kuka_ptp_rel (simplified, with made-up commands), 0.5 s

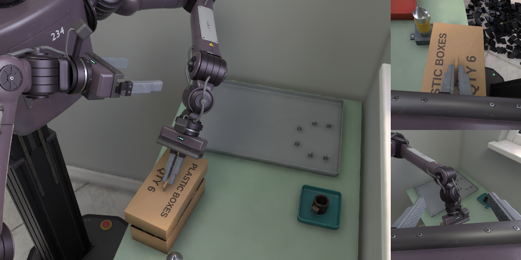R joints 61 26 -26 144 -84 -11 -72, 327 64 478, 29 86 -42, 96 -26 13, 110. L joints 44 67 -66 124 -48 2 -124, 372 84 159, 6 -68 -73, -98 -16 7, 5. Torso joints 848. Base. Camera 832 -454 1052, -40 57 -72, 82 58 0

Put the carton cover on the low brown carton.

R: PTP_REL {A1 -0.02, A2 0.02, A3 0.01, A4 -0.05, A5 0.02, A6 0.01, A7 -0.06}
L: PTP_REL {A1 -2.64, A2 -1.23, A3 -1.90, A4 -3.01, A5 2.76, A6 -0.97, A7 -4.09}
L: GRIP(4.5)
